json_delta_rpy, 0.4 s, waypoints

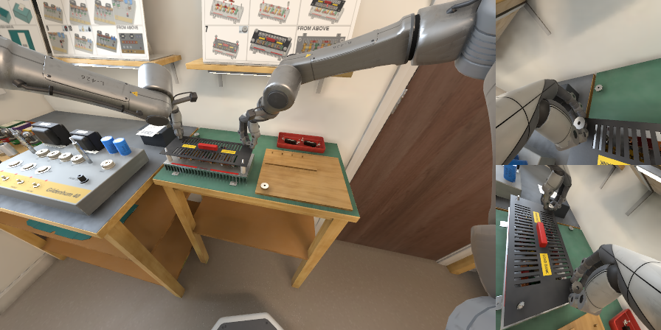R 632 -54 96, 0 1 -100, 87 48 0, 18, tips 16 34 134, 26 68 136, 7 70 135, -11 44 68. L 717 207 97, 0 1 -100, -95 -32 0, 18, tips 16 -34 134, 26 -68 135, 6 -69 135, -11 -43 67. Base. Head -5 41. Camera 141 -9 421, 75 -6 -65, -8 -100 0

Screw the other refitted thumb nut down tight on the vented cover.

{"right": {"position": {"x": -0.5, "y": 2.8, "z": 0.2}, "rotation": {"roll": -0.7, "pitch": 0.1, "yaw": -41.0}, "grip": 0.03, "thumb": {"thumb_x": 1.1, "thumb_y": 13.3, "thumb_z": -4.1}, "index": {"index_x": -2.2, "index_y": -8.0, "index_z": -2.0}, "middle": {"middle_x": 0.0, "middle_y": -4.6, "middle_z": -1.9}, "ring": {"ring_x": 0.0, "ring_y": 1.0, "ring_z": -5.1}}, "left": {"position": {"x": -0.5, "y": 2.5, "z": -0.1}, "rotation": {"roll": -0.4, "pitch": -0.2, "yaw": -44.9}, "grip": 0.03, "thumb": {"thumb_x": 1.0, "thumb_y": -14.1, "thumb_z": -4.0}, "index": {"index_x": -2.0, "index_y": 8.0, "index_z": -2.0}, "middle": {"middle_x": 0.0, "middle_y": 8.0, "middle_z": -3.0}, "ring": {"ring_x": 0.0, "ring_y": -1.0, "ring_z": -4.9}}, "base": {"forward": -0.1, "left": -0.1, "turn_left": 0.0}}
